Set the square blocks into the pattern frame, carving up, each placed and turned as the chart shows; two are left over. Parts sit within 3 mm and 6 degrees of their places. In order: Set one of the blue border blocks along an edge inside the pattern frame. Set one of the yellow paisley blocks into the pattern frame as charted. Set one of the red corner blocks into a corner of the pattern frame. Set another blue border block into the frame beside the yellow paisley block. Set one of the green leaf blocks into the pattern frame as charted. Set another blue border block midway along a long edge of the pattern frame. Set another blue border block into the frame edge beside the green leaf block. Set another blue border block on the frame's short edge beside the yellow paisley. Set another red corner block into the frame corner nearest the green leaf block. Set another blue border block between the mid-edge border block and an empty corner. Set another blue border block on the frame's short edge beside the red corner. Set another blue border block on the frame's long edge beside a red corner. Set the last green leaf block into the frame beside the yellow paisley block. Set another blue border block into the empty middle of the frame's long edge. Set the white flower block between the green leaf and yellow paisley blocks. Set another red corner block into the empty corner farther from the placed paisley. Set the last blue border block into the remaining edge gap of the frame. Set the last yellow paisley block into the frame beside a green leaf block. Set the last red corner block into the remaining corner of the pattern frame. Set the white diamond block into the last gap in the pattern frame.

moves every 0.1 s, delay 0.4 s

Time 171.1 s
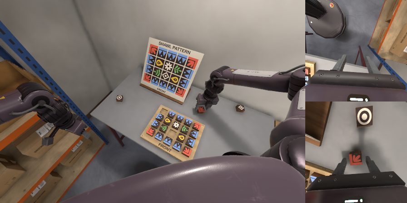C555 R580676354500600500600500499060e606561299 L415648302500600500406500535060e376555244

hold
hold
R499498499
R499490499
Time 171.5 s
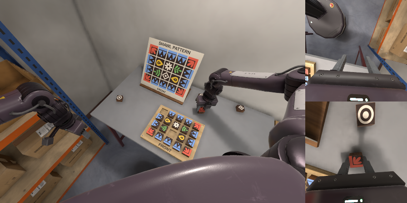C555 R580677354500600500600500499039e605562300 L416648302500600500406500535060e376555244

R499480498500501500500
R496475498500505500500
R490475498500510500500
R480480498500519500500
R471487497500528500500
R463493497500535500500e486502514
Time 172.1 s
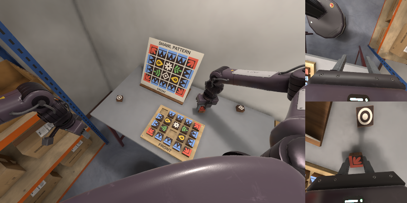C555 R580673354500600500600500499039e607560298 L416648301500600500406500535060e376555244

R458498497500539500500
R457499497500541500500
R458499496500542500500
R457499496500542500500
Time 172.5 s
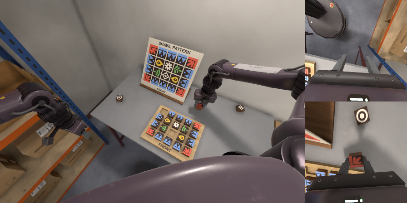C555 R572665353500600500596500471039e607559298 L415648302500600500406500535060e375555245

R457500497500542500500
R458499497500542500500
R459499497500541500500e472509515
R461500497500539500500
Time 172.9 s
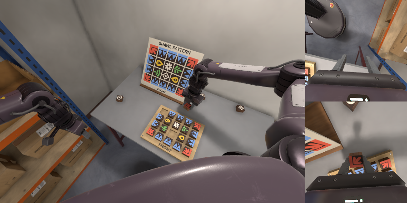C555 R554664352500600500561500421039e600562304 L416648302500600500406500535060e376555244

R464501497501536500500
R470504496501530500500
R478506498500523500500
R486506498500516500500
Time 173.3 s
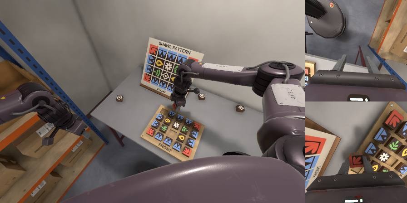C555 R533665351500600500495500400039e587568312 L416648301500600500406500535060e376555244

R492504499500510500500
R497501499
hold
hold
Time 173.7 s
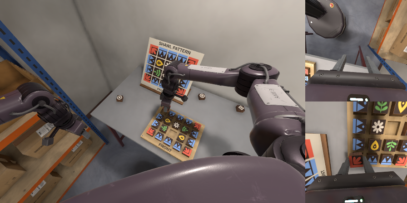C555 R521667351500600500455500411039e579572314 L416648301500600500406500535060e376555244

hold
R500500499
hold
R500500499501500500500
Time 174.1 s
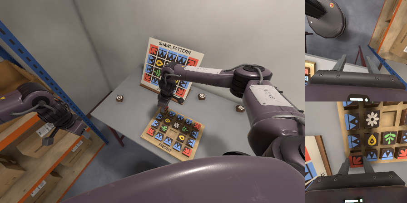C555 R519668351500600500450500414039e578573314 L416648301500600500406500535060e376555244

R501506501507501502500
R501512501512501503500
R502512497509500502500
R502509495502500501500
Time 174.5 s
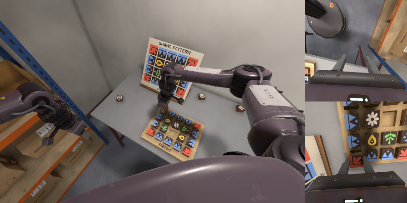C555 R519668351500600500450500414039e578573314 L416648301500600500406500535060e376555244

R500507497496500499500
R500506500492500498510
R500505500492500498503
R500503500494500498507
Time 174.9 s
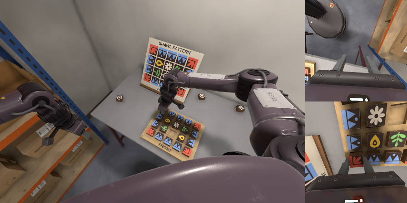C555 R519673350498599512449509414039e582575312 L416648301500600500406500535060e376555244

hold
R500498499
R501489499
R502481500e503490502
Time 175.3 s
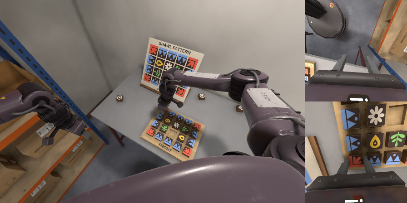C555 R519675351500600501449501414048e578576313 L416648302500600500406500535060e376555244

R507481500500502501500e507489501
R515486499500504501514
R530490500501508501500
R544494501501512501500
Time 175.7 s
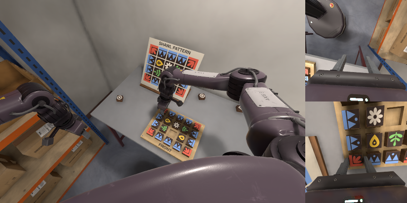C555 R519673351501600500449500414046e576576314 L416648301500600500406500535060e376555244

R555497502501516501500
R561499502501517502500
R563500502501518502500
R563499502501518501500
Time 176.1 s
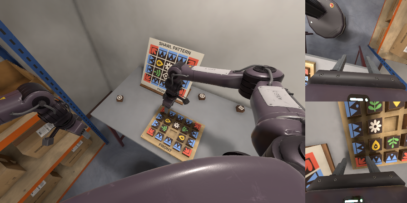C555 R532667351499600501439500421060e589571310 L416648301500600500406500535060e376555244

R562499502502518501500e527489477
R563499502502518501500e524488477
R563499502502518501500e520491478
R563499502502518500500e516493480
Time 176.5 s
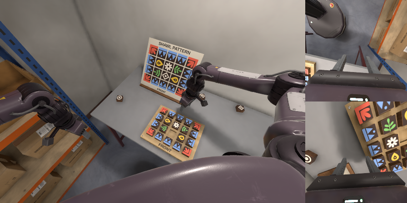C555 R555667352497600503422500437060e601569302 L416648301500600500406500535060e376555244

R563499502502518500500e512492485
R563499503502518500500e509494487
R563499503502517500500e506497490
R563499502502517500500
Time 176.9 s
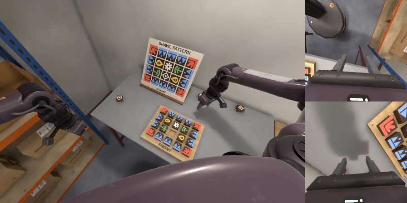C555 R583667354497600506408500461060e613564291 L415648302500600500406500535060e376555244

R563499502503518500500
R561499502503518500500
R557499502502516500500
R550501501502514499500
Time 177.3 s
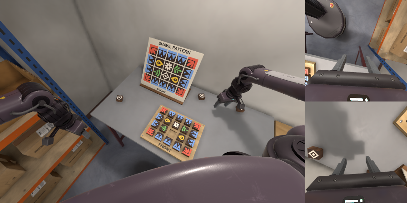C555 R615667355499600510400500491060e618561283 L415648302500600500406500535060e375555245

R536506500501511499500
R522509500501507499500
R510506499
hold
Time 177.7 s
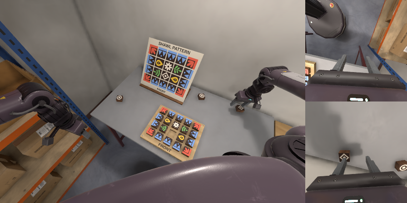C555 R638667357501599513401499514060e617562284 L415648302500600500406500535060e375555245

hold
hold
hold
hold
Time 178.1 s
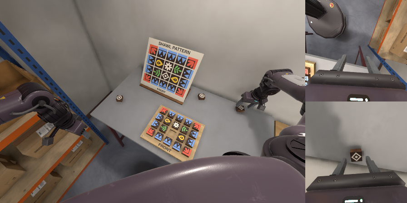C555 R647671357503599513402500522060e614566288 L415648302500600500406500535060e375555244

R498499499
hold
hold
hold
R498507499
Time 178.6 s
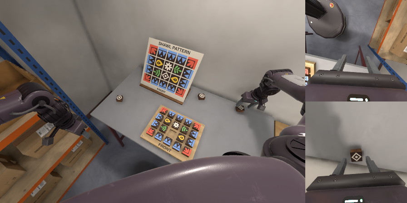C555 R647670357503599514402500522060e614566288 L415648302500600500406500535060e375555244

R497516500500500500473
R497516500
R499510499500500500469
R500504498
hold
